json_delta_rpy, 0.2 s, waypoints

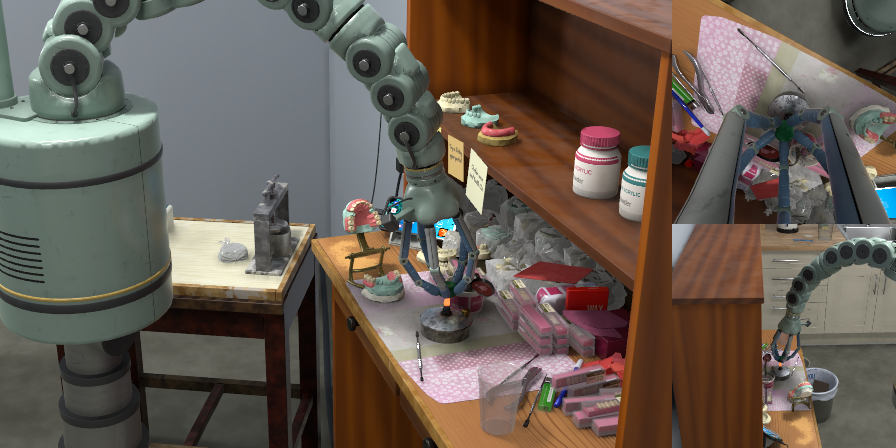R 222 -569 88, 15 -15 -98, 95 29 10, 24, tips 0 -16 191, 17 -5 190, 11 15 191, -11 16 191, -17 -6 192. Camera -1164 -1139 835, 80 45 -39, 48 -87 -1

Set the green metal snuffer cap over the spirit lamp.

{"arm": {"position": {"x": 7.1, "y": 3.9, "z": -6.0}, "rotation": {"roll": 0.2, "pitch": -0.3, "yaw": 0.0}, "grip": 0.05, "thumb": {"thumb_x": 0.0, "thumb_y": 10.0, "thumb_z": -4.0}, "index": {"index_x": -13.0, "index_y": 6.0, "index_z": -5.0}, "middle": {"middle_x": -11.3, "middle_y": -15.0, "middle_z": -6.6}, "ring": {"ring_x": 10.2, "ring_y": -14.9, "ring_z": -6.6}, "little": {"little_x": 16.0, "little_y": 7.0, "little_z": -7.0}}}
